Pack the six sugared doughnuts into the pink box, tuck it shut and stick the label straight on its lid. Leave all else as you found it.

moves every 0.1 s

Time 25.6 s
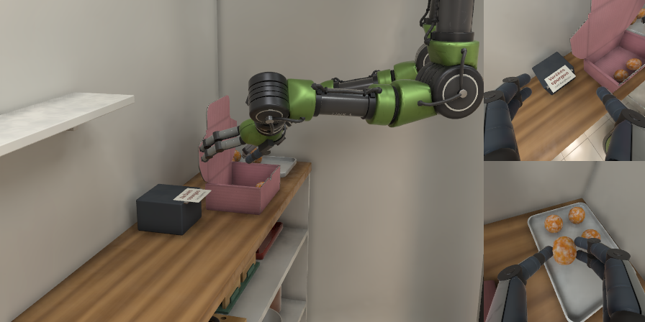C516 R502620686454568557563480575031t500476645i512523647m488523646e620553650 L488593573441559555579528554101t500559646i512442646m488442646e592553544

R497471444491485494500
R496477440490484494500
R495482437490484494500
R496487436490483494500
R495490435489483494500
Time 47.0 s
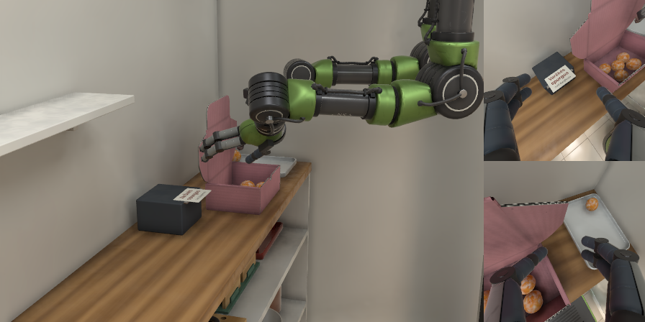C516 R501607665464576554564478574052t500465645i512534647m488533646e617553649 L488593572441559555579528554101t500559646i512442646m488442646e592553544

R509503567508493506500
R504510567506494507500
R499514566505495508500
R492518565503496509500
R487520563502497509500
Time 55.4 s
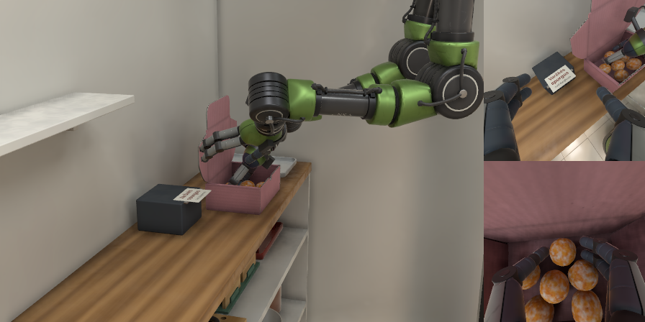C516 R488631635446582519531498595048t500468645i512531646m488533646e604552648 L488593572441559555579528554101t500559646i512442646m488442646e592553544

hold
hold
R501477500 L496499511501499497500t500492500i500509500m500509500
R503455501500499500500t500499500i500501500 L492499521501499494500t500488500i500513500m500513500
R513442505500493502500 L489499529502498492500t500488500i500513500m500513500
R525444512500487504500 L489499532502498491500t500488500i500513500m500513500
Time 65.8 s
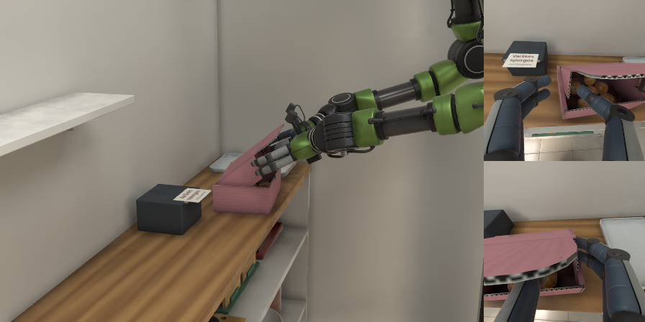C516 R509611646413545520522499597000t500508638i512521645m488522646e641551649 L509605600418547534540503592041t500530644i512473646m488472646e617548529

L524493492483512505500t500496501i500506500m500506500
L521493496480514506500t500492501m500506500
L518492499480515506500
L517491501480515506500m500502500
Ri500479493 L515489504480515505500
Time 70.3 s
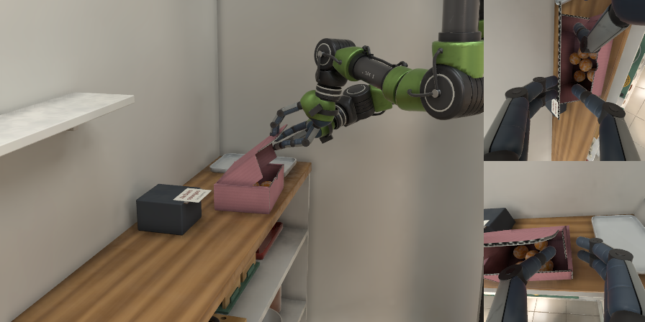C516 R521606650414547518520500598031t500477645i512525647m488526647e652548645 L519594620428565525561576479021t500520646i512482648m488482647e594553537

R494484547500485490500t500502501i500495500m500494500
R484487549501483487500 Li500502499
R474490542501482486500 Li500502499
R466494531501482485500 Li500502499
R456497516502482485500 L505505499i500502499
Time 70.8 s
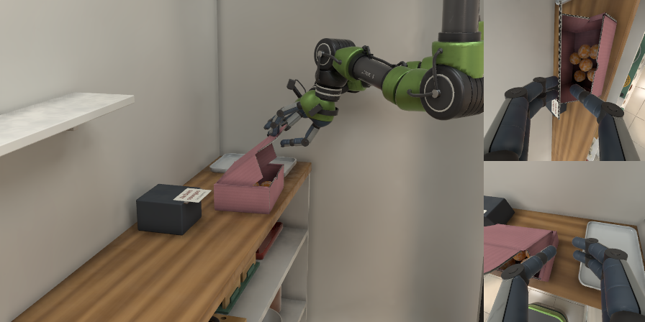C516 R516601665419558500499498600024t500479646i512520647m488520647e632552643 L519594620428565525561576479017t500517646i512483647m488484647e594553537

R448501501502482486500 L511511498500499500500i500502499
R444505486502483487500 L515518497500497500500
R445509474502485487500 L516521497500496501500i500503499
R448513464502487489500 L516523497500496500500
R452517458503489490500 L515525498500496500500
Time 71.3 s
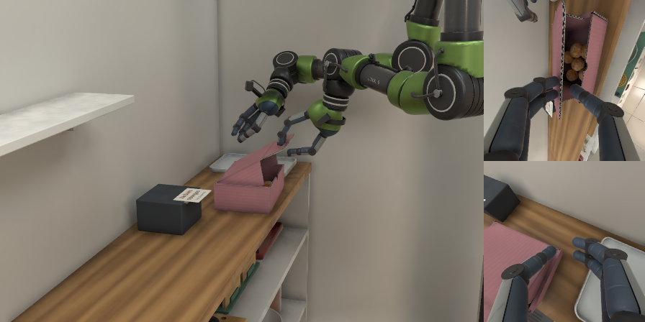C516 R492604661435574483474498596024t500479646i512520647m488520647e604552656 L523601619427564522561577481016t500517646i512484646m488484647e594553534

R458520454503491491500 L514526498500496500500
R463522451503492492500 L513527498500495500500i500502500m500501500
R472526448503493492500 L511527499500495500500
R480529447503494493500 L509526499500495500500i500502500
R489524459503496495500 L506519499
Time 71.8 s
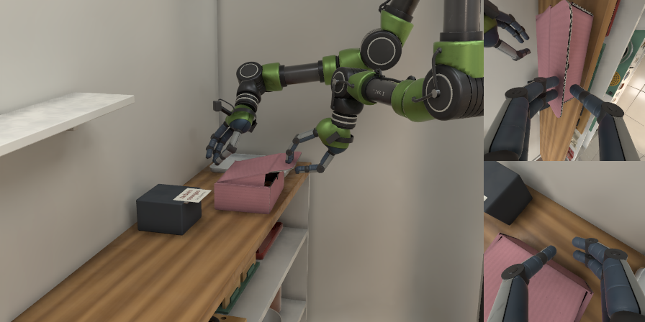C516 R477615641447582480462498593024t500479646i512520647m488520647e583546655 L528612618425564517562577485016t500517646i512484647m488483647e594553533

L504511499
R500504491501499499500
L502501500m500502500
hold
hold
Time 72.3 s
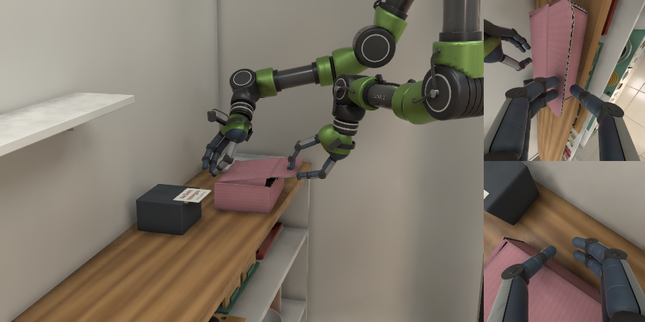C516 R476618635449584480461498592024t500479646i512520647m488520647e579544654 L529614618425564516563577486016t500517646i512484647m488484647e594553533

hold
hold
R501499499
R502498499 Lm500501499
hold
hold
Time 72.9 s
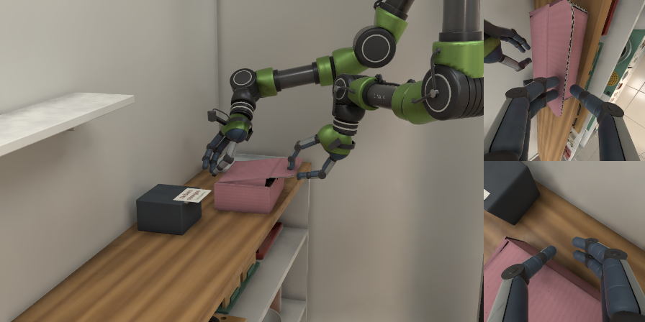C516 R476618635449584480460498592024t500479646i512520647m488520647e580544654 L529615618425564516563577486016t500517646i512484647m488484647e594553533

hold
hold
R511493504500502500500
R520489507500504500500
R524492506500504500500
R520498502 L503500500
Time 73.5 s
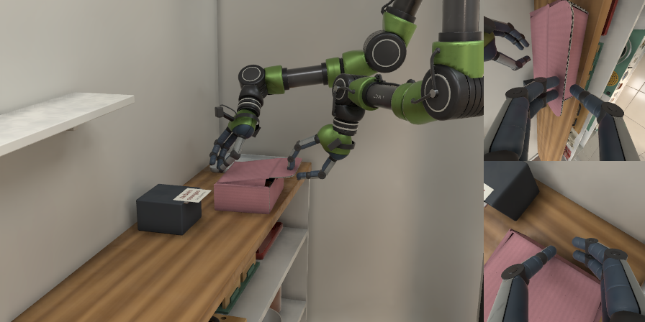C516 R482616637449584482464498593024t500479646i512520647m488520647e587547653 L529615618425564516563577486016t500517646i512484647m488484646e594553533

R512504499 L504502501500502500500
R505505499 L505506501500503500500
R501504499 L505511501
Rt500499500 L505516500i500501500
R497502502 L504517500501501501500
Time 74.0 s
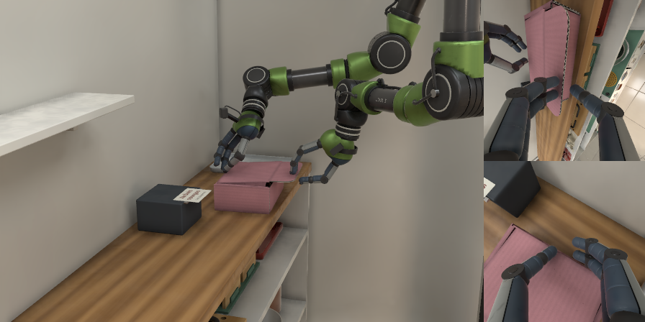C516 R484617636449584482464498593023t500480645i512520647m488520647e589548653 L530618619425564518562577485016t500517646i512484647m488484646e593553533

R492501503t500498501 L502517500501500502500
R491504503t500498501 L501514500501500502500i500501499
R493507502 L500511500501500502500
R497506500 L500507500
L501504500
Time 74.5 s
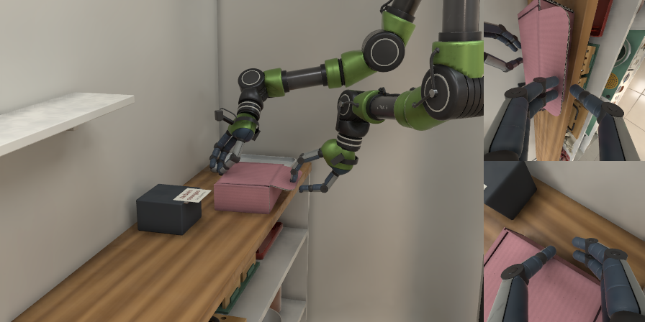C516 R481618637449584482464498593024t500479646i512520647m488520647e586547654 L531623619424562519560579486017t500517646i512483646m488484646e593553533

hold
hold
R502501500500500500500t500499500 Li500503499m500502500
hold
L499503500500500503500m500503500
L497509500501500509500
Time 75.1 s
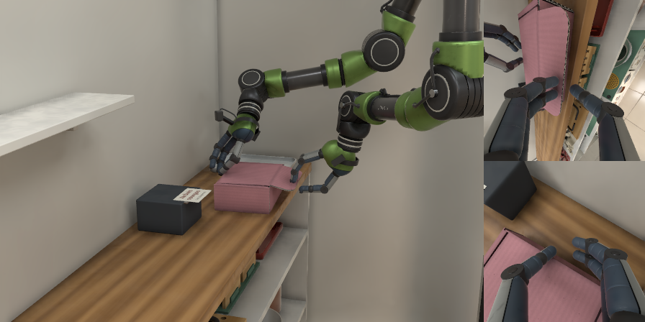C516 R481619637448584482464498593024t500479645i512520647m488520647e585547654 L531623619423561519559579486017t500517646i512483646m488483646e593553533

L495513501503500515500t500498499i500501500m500501500
L491514502504500519500t500493497i500503499m500504499
L489513502505500521500m500503499
L487512503506500521500
L488509503506501521500t500498500
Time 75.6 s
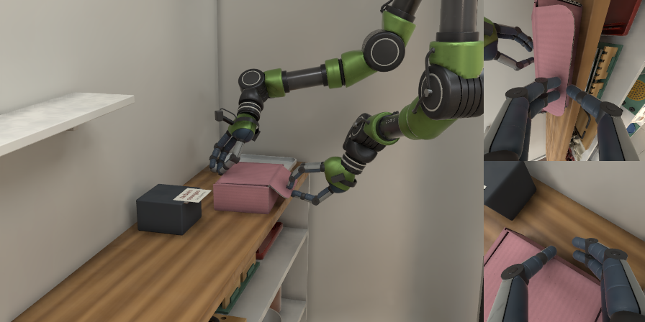C516 R481618637448584482464498593023t500480645i512520647m488520647e585547654 L527628620409536521535593491008t500511643i512486645m488487645e592553534

L488504503505501519500
Rt500498501 L489498503504501517500
Rt500497501 L491492503504500515500
Rt500496502 L492486504504500513500
Rt500495502 L493481504503500510500i500500501
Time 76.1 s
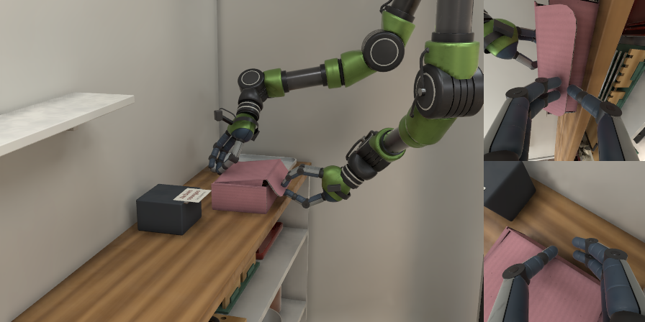C516 R480618637448584482465498594022t500482645i512520647m488520647e585547654 L523626620404514523513599497008t500513644i512487645m488487645e591553538

Rt500494502 L492478504
L491477503
Rt500493501 L489476503499500497500
L487475503497501490500
Rt500493501 L488478503497501488500
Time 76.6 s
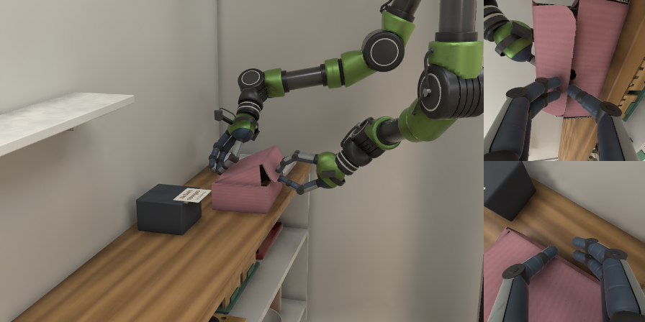C516 R480618638448584482465498594022t500481645i512520647m488520647e585547654 L520618621404514524514599496009t500512645i512487645m488487645e592553535

Rt500493501 L492485502498501491500t500497499i500501500m500501500
Rt500493501
Rt500492502 Lt500497499i500501500
L499498501m500501500
Li500501500
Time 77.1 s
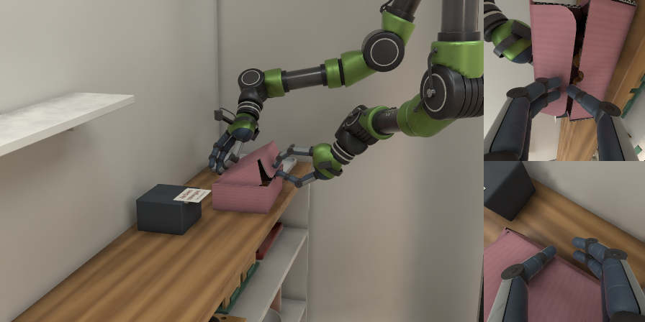C516 R480618638448584482465498594024t500479645i512520647m488520647e585547654 L518615622406522524522597494007t500511644i512487645m488487645e593553533

hold
Lm500501500
L499499501500500499500i500501500
L497498501498500492500t500499500
L495497501496500485500t500502501i500499501m500499501
L494497501495500480500t500505501i500498501m500498501
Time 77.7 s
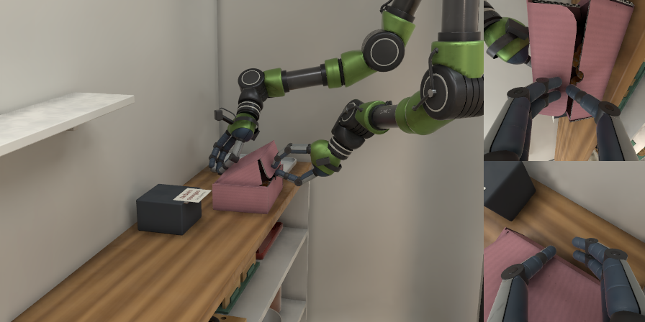C516 R480618638448584482465498594025t500479646i512520647m488520647e585547654 L517615622408532523531595492006t500511644i512488645m488488645e593553534

R504501498 L495499501495500480500m500497502
R506498498500499500500t500494501 L498504501496499483500i500497502
R510493498500497500500 L500509500498499488500m500497502
R521487498501493502500 L501509499
R533481498502488504500 L500506499499499497500i500498501m500497501
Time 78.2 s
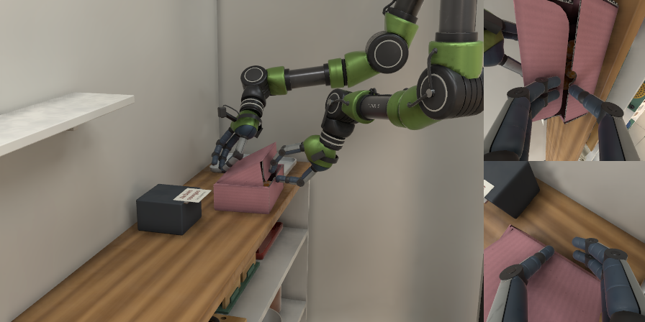C516 R483616637448583481461497592028t500475646i512520647m488520647e588548654 L517618622416550521548587488013t500515645i512486647m488486647e593553537

R544478497502484506500t500498500
R546480497502483507500 L500500500
R535490498501487505500t500499500
R520501498501493502500t500499500 L501499500i500498501
R509508498500498500500 L502498499
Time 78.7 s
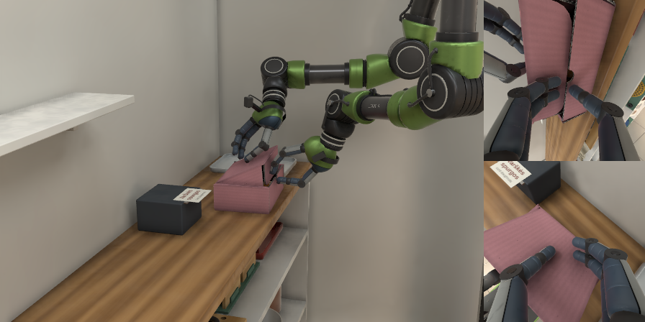C516 R496610636445579473447492584026t500478645i512520647m488520647e602552653 L518618621416550520549586488012t500515645i512487647m488486646e592553537

R505510498500500499500t500499501 L505498499i500497501
R504510498 L510498498
R503510499 L513498497i500496501m500496501
L511499497m500498501
R502503499 Li500500499m500501500
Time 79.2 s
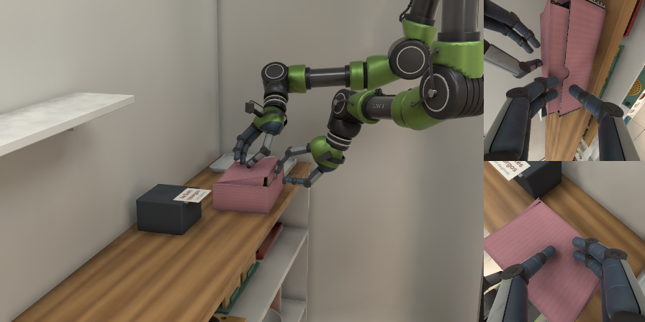C516 R497613636446580473447492584025t500478646i512520647m488520647e602552652 L521618621416550520549586488015t500515645i512484647m488483647e593553535

Li500501499
Li500502499m500502499
Li500501500
hold
Rt500499500
R502502499 L500496490501501501500t500504500i500497500m500496500
R504504499500501500500 L499491472503502503500
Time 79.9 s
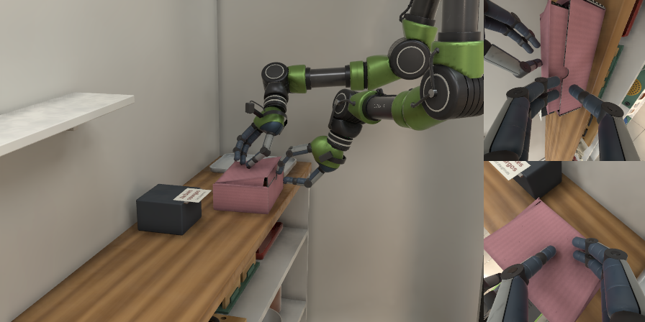C516 R497613636446580473447492584025t500478646i512520647m488520647e602552652 L521618620416550520549586488013t500516645i512485647m488486646e593553534

R505506498 L495487456504503505500
R506507498 L490487446504504506500
R507507498 L483489445504504507500
R507508499 L476493446503504507500
R506508499500499499500t500501500m500498500 L470496450503503507500
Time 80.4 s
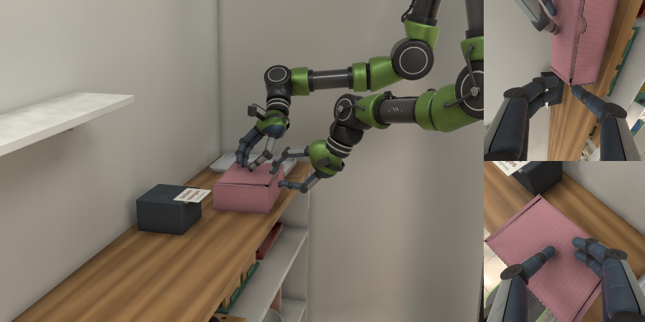C516 R499615636445579474447492585027t500478646i512520647m488522647e604552652 L516614600414543528542590490020t500519645i512482647m488482647e606549521

Rm500497500 L465499453502503507500
R503500500500498500500t500505500i500495500m500494500 L461502457502502507500
R501491501501497501500t500505500 L458505459501502507500
R499485501502494504500t500505500i500495500 L455507462501501507500
R495481502503489509500t500502499i500499499m500498499 L453508465501501506500
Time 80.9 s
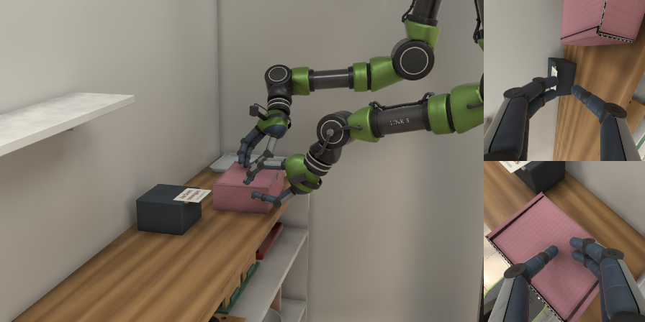C516 R499614636445579473444490583017t500483646i512516647m488518647e604552652 L499614583412534533533594492020t500519645i512482647m488482647e616549531

R493483503505484513500t500508497i500494498m500494498 L450509469500501506500
R493485503506482515500t500501500i500499500m500497500 L448511473500501507500
R492486503506481515500t500506498i500496499m500495498 L456509480499500506500
R493487503506481515500t500510496i500492497m500491497 L473506488
R494489503505484512500t500498501i500501501m500501501
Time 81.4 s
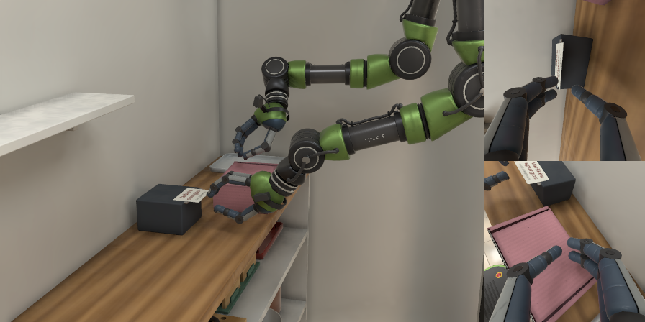C516 R496608637439571465431474568008t500488644i512513646m488513646e602552653 L481618573410526534525596492020t500519645i512482647m488482647e605552541

R498493502504490508500m500503502 L498500498
hold
hold
hold
hold
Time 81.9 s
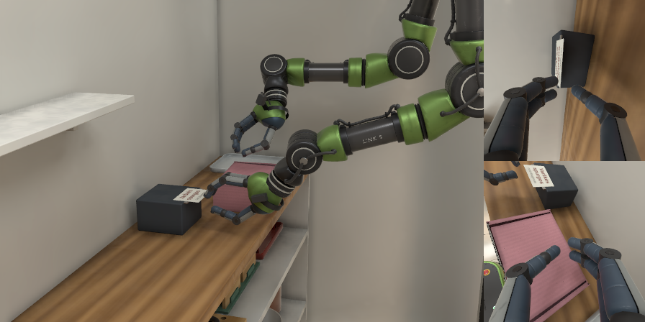C516 R495606637437567461427465558012t500485645i512514647m488514647e602552653 L480618572409526533525597491020t500519645i512482647m488482647e604552541

L491500503
L482499506
L478499507500500501500
L482499506
L490500504
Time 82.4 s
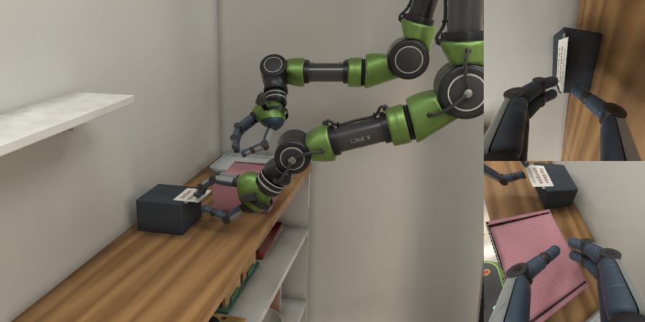C516 R495606637437567461427465558012t500485645i512514647m488514647e601552653 L474618574409526533524597491020t500519645i512482647m488482647e598553542

L495499502
hold
Lt500497500i500504500m500504500
Lt500496500i500505500m500505500
hold
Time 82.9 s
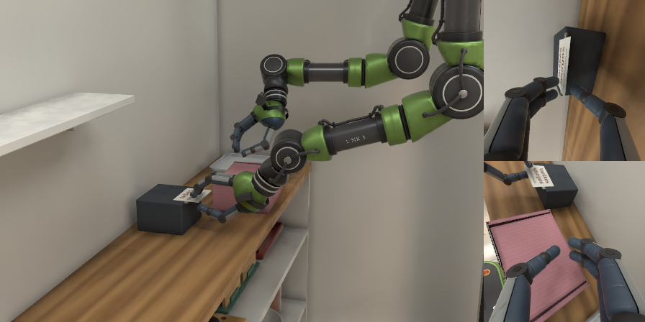C516 R495606637437567461427465558012t500485645i512514647m488514647e602552653 L472618575409526533524597491016t500517645i512485647m488484647e597553542

Lt500496500i500505500m500505500
Lt500496500i500505500m500505500
Lt500496500i500505500m500505500
Lt500496500i500505500m500505500
Lt500496500i500505500m500505500
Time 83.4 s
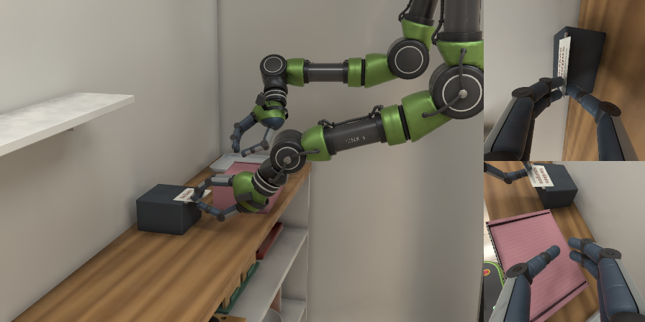C516 R495606637437567461427465558012t500485645i512514647m488514647e602552653 L472618575409526533524597491004t500512645i512491647m488491647e596553542

Lt500496501i500505500m500505500
Lt500496501
Lt500500499i500502499m500501499
Lt500489493i500510495m500509495
Lt500478486i500518490m500518490
